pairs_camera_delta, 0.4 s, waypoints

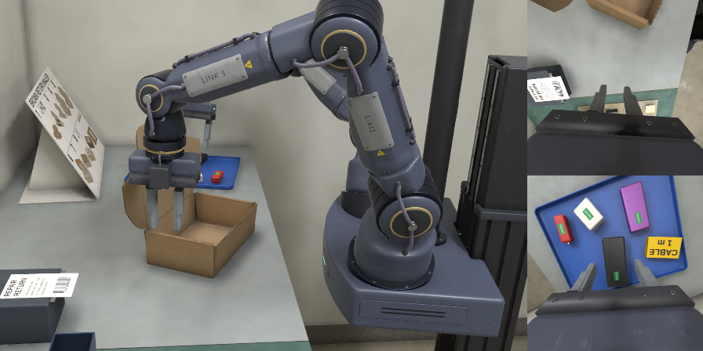R -208 -96 1783, -11 99 13, -96 -13 25, 70. L -167 78 1041, -4 93 36, 100 7 -6, 31. Base. Camera 632, 4 -93 -36

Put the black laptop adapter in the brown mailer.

R: position x=-1 y=+49 z=+19 rotation rx=+0.0 ry=-0.4 rz=-0.2 | L: position x=+0 y=+0 z=+0 grip=-1 | base forward=+0 left=+0 turn_left=+0.0
